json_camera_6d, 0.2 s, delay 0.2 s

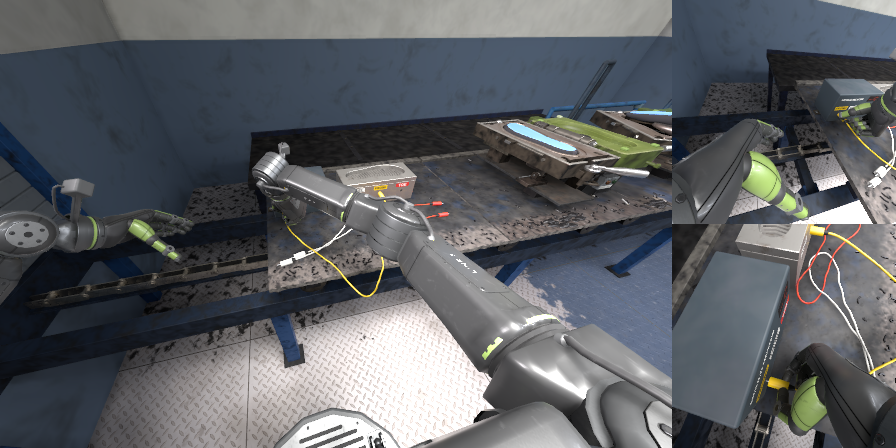R -164 -31 694, -57 33 76, 82 32 48, 2, tips 17 34 106, 18 57 108, 6 45 63, -10 43 56, -22 42 51. L -356 35 518, 66 47 59, 29 57 -77, 96, tips 15 12 123, 21 -106 124, 4 -106 125, -13 -107 122, -28 -104 102. Base. Camera 474, 0 -75 -67
{"right": {"position": [-0.164, -0.031, 0.694], "rotation": [0.089, -0.889, 0.450, 0.818, 0.323, 0.476], "gripper": 0.002, "thumb": [0.017, 0.034, 0.106], "index": [0.018, 0.057, 0.108], "middle": [0.006, 0.045, 0.063], "ring": [-0.010, 0.043, 0.056], "little": [-0.022, 0.042, 0.051]}, "left": {"position": [-0.356, 0.035, 0.518], "rotation": [0.694, -0.680, -0.237, 0.292, 0.567, -0.770], "gripper": 0.096, "thumb": [0.015, 0.012, 0.123], "index": [0.021, -0.106, 0.124], "middle": [0.004, -0.106, 0.125], "ring": [-0.013, -0.107, 0.122], "little": [-0.028, -0.104, 0.102]}, "base": [0.000, 0.000, 0.000]}

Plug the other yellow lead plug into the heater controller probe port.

{"right": {"position": [-0.166, -0.038, 0.701], "rotation": [0.090, -0.889, 0.449, 0.818, 0.323, 0.476], "gripper": 0.000, "thumb": [0.021, 0.057, 0.091], "index": [0.023, 0.035, 0.092], "middle": [0.006, 0.044, 0.063], "ring": [-0.011, 0.043, 0.055], "little": [-0.021, 0.041, 0.052]}, "left": {"position": [-0.356, 0.035, 0.518], "rotation": [0.694, -0.679, -0.238, 0.292, 0.568, -0.770], "gripper": 0.096, "thumb": [0.015, 0.012, 0.123], "index": [0.021, -0.106, 0.124], "middle": [0.004, -0.106, 0.125], "ring": [-0.013, -0.107, 0.122], "little": [-0.028, -0.104, 0.102]}, "base": [0.000, 0.000, 0.000]}
